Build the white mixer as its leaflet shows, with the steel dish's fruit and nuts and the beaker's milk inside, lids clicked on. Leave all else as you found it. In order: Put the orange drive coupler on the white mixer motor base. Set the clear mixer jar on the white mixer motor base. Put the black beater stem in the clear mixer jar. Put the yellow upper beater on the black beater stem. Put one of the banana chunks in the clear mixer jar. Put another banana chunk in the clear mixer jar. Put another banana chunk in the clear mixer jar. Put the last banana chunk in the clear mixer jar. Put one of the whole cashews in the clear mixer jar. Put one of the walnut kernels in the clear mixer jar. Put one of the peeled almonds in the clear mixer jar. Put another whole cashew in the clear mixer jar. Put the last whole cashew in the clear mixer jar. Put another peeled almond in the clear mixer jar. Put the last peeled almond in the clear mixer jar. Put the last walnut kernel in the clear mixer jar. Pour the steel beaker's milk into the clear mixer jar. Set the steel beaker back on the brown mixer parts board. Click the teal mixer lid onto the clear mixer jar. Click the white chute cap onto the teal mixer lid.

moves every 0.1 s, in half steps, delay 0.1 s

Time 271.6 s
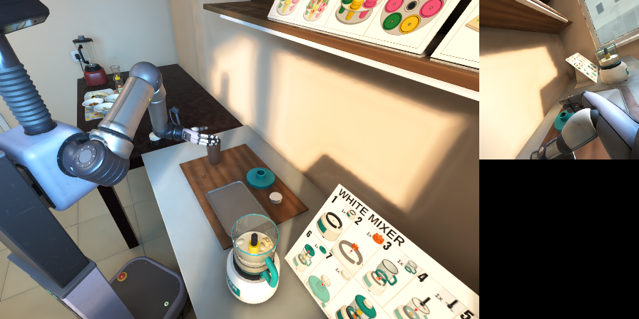C539 R472634462584522550552500414081t513490603i517589604m503590605r490590603e432563426

hold
hold
Ri501500500
Rm501500500r500493501
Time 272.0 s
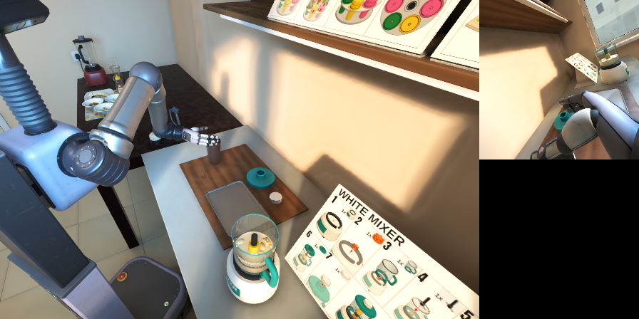C539 R472634462584522550552500414081t513490603i517589604m503590605r490590603e432563426

Ri502500500r500470497
Ri502500500m502500500r501448476
Rr501456459
Rr502477459
